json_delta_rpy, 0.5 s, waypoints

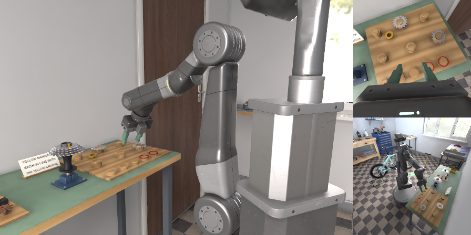R 517 149 98, 51 17 -84, 31 -95 -1, 53. Base. Camera -481 353 381, 91 -37 -19, -37 -93 0

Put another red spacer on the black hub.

{"arm": {"position": {"x": 21.8, "y": -59.1, "z": -45.3}, "rotation": {"roll": -0.5, "pitch": -0.1, "yaw": 4.2}}}
